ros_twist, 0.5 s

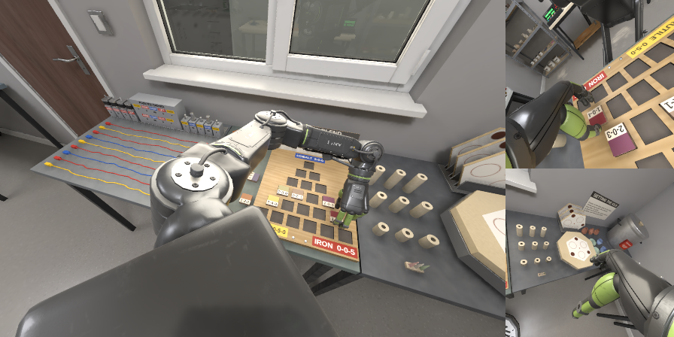R 448 -146 478, 0 0 -100, 100 0 0, 96, tips 15 -12 123, 21 106 124, 4 106 125, -13 107 122, -28 104 102. L 440 179 51, 0 -1 -100, 70 72 -1, 48, tips 15 -15 125, 24 -78 126, 6 -78 125, -10 -41 63, -22 -40 57. Base. Head 63 49. Camera 60 69 595, 30 59 -75, 89 -46 0

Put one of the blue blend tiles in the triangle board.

right_twist: {linear: {x: 0.000, y: 0.001, z: 0.000}, angular: {x: 0.00, y: 0.00, z: 0.00}}
right_gripper: {position: 0.096}
right_thumb: {thumb_x: 0.000, thumb_y: 0.000, thumb_z: 0.000}
right_index: {index_x: 0.000, index_y: 0.000, index_z: 0.000}
right_middle: {middle_x: 0.000, middle_y: 0.000, middle_z: 0.000}
right_ring: {ring_x: 0.000, ring_y: 0.000, ring_z: 0.000}
right_little: {little_x: 0.000, little_y: 0.000, little_z: 0.000}
left_twist: {linear: {x: -0.194, y: 0.111, z: 0.027}, angular: {x: -0.01, y: 0.00, z: -0.02}}
left_gripper: {position: 0.048}
left_thumb: {thumb_x: 0.000, thumb_y: 0.000, thumb_z: 0.000}
left_index: {index_x: 0.000, index_y: 0.000, index_z: 0.000}
left_middle: {middle_x: 0.000, middle_y: 0.000, middle_z: 0.000}
left_ring: {ring_x: 0.000, ring_y: 0.000, ring_z: 0.004}
left_little: {little_x: 0.000, little_y: 0.000, little_z: 0.002}
cmd_vel: {linear: {x: 0.000, y: 0.000}, angular: {z: 0.000}}
head: {pan: 0.00, tilt: 0.00}
